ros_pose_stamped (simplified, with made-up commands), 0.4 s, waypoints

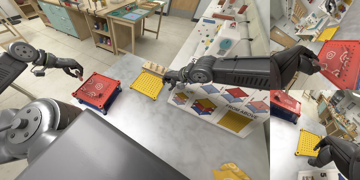R 465 62 167, -3 -2 -100, 46 89 -3, 18, tips 13 18 104, 13 61 105, 5 37 62, -8 34 55, -19 34 49. L 260 488 196, 9 -3 -100, -92 37 -10, 11, tips 13 -27 104, 20 -51 105, 5 -50 105, -8 -35 47, -18 -35 43. Base. Head 32 54. Camera 114 41 561, 50 31 -81, 53 -85 0
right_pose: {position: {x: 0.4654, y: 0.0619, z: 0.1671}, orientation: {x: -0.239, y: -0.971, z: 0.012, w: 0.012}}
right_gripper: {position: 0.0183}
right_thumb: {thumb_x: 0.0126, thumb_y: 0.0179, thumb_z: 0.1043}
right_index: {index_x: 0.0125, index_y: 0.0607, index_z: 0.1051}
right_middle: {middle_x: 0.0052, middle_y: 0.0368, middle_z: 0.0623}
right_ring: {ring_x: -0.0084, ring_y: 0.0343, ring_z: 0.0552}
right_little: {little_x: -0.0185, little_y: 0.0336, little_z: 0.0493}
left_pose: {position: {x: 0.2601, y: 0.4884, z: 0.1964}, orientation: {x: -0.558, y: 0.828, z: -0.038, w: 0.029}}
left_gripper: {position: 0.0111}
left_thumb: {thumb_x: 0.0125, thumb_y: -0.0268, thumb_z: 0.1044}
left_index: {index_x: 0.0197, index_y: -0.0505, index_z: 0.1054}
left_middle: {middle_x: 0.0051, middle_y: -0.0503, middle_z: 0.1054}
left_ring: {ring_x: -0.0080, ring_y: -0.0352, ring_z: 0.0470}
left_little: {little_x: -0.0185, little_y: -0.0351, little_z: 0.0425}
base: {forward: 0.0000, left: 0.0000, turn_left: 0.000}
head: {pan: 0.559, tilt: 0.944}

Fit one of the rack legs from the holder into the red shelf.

right_pose: {position: {x: 0.4652, y: 0.0617, z: 0.1675}, orientation: {x: -0.240, y: -0.971, z: 0.012, w: 0.012}}
right_gripper: {position: 0.0181}
right_thumb: {thumb_x: 0.0129, thumb_y: 0.0175, thumb_z: 0.1040}
right_index: {index_x: 0.0124, index_y: 0.0609, index_z: 0.1046}
right_middle: {middle_x: 0.0051, middle_y: 0.0369, middle_z: 0.0625}
right_little: {little_x: -0.0184, little_y: 0.0336, little_z: 0.0494}
left_pose: {position: {x: 0.1844, y: 0.5038, z: 0.1736}, orientation: {x: -0.536, y: 0.843, z: -0.035, w: 0.026}}
left_gripper: {position: 0.0000}
left_thumb: {thumb_x: 0.0136, thumb_y: -0.0375, thumb_z: 0.1013}
left_index: {index_x: 0.0191, index_y: -0.0461, index_z: 0.1043}
left_middle: {middle_x: 0.0047, middle_y: -0.0461, middle_z: 0.1035}
left_ring: {ring_x: -0.0081, ring_y: -0.0353, ring_z: 0.0469}
left_little: {little_x: -0.0182, little_y: -0.0351, little_z: 0.0424}
base: {forward: -0.0001, left: 0.0001, turn_left: 0.000}
